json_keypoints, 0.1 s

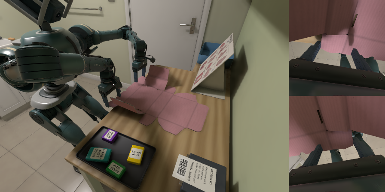R 333 -53 34, 2 5 -100, -30 -95 -5, 86. L 414 209 33, -2 -5 -100, -29 -96 5, 86. Base. Camera 643 -589 509, -20 77 -61, 97 23 -2
{"right": {"points": [331.2, -58.9, 154.2, 348.9, -2.2, 37.3, 317.3, -103.1, 31.5]}, "left": {"points": [415.8, 215.4, 153.1, 398.4, 158.7, 36.2, 428.9, 260.0, 30.5]}, "base": [0.0, 0.0, 0.000]}

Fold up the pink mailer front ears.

{"right": {"points": [335.1, -48.8, 173.8, 353.1, 8.4, 57.5, 322.1, -91.2, 50.6]}, "left": {"points": [412.5, 204.8, 172.6, 394.7, 147.4, 56.4, 425.1, 247.0, 49.3]}}
